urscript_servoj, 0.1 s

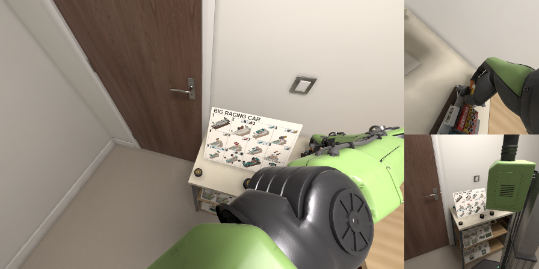R joints -59 71 50 3 112, 87 -779 79, -13 -10 -99, 59 -81 0, 26, tips 16 19 124, 15 74 125, 6 45 62, -10 43 56. Torso joints 818. Base. Head -38 52. Camera 109 -47 766, 48 -38 -79, -61 -79 0
servoj([-1.0235, 1.2409, 0.8744, 0.0582, 1.9591])
rq_move(187)
set_thumb([0.016, 0.019, 0.124])
set_index([0.015, 0.074, 0.125])
set_middle([0.006, 0.045, 0.062])
set_ring([-0.010, 0.043, 0.056])
set_torso([0.818])
set_base([0.000, 0.000, 0.0000])
set_head([-0.6619, 0.9086])

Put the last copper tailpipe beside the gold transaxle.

servoj([-1.0214, 1.2391, 0.8731, 0.0593, 1.9567])
rq_move(172)
set_thumb([0.015, 0.014, 0.124])
set_index([0.015, 0.078, 0.125])
set_base([0.000, 0.000, -0.0004])
